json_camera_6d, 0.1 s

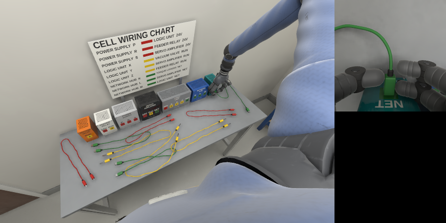R 378 -145 1106, -4 65 76, -90 30 -31, 14, tips 0 -19 158, 15 17 160, -15 18 160. Base. Head -26 52. Camera 829, 0 -62 -79
{"arm": {"position": [0.378, -0.145, 1.106], "rotation": [0.434, 0.698, -0.570, -0.900, 0.304, -0.312], "gripper": 0.014, "thumb": [0.000, -0.019, 0.158], "index": [0.015, 0.017, 0.160], "middle": [-0.015, 0.018, 0.160]}, "base": [0.000, 0.000, 0.000], "head": [-0.451, 0.899]}

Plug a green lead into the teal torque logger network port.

{"arm": {"position": [0.377, -0.146, 1.106], "rotation": [0.430, 0.695, -0.576, -0.902, 0.303, -0.308], "gripper": 0.016, "thumb": [0.000, -0.020, 0.159], "index": [0.015, 0.019, 0.160], "middle": [-0.015, 0.019, 0.160]}, "base": [0.000, 0.000, 0.000], "head": [-0.452, 0.899]}
